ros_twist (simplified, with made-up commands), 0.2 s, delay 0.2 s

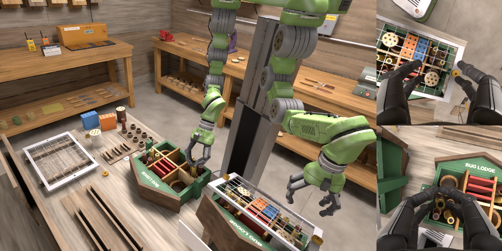R 440 172 962, 43 24 -87, 50 -87 1, 0, tips 18 -6 146, 18 7 146, -18 18 146, -18 -13 147. L 289 541 1061, 0 0 -100, -54 84 0, 70, tips 19 43 147, 18 -43 147, -18 -43 147, -18 43 147. Base. Camera 823 662 1581, -46 -67 -57, -85 52 7

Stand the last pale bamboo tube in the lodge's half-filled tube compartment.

right_twist: {linear: {x: 0.000, y: 0.004, z: -0.054}, angular: {x: 0.00, y: 0.00, z: 0.00}}
right_gripper: {position: 0.000}
right_thumb: {thumb_x: 0.000, thumb_y: 0.000, thumb_z: 0.000}
right_index: {index_x: 0.000, index_y: 0.000, index_z: 0.000}
right_middle: {middle_x: 0.000, middle_y: 0.000, middle_z: 0.000}
right_ring: {ring_x: 0.000, ring_y: 0.000, ring_z: 0.000}
left_twist: {linear: {x: 0.000, y: 0.000, z: 0.000}, angular: {x: 0.00, y: 0.00, z: 0.00}}
left_gripper: {position: 0.070}
left_thumb: {thumb_x: 0.000, thumb_y: 0.000, thumb_z: 0.000}
left_index: {index_x: 0.000, index_y: 0.000, index_z: 0.000}
left_middle: {middle_x: 0.000, middle_y: 0.000, middle_z: 0.000}
left_ring: {ring_x: 0.000, ring_y: 0.000, ring_z: 0.000}
cmd_vel: {linear: {x: 0.000, y: 0.000}, angular: {z: 0.00}}
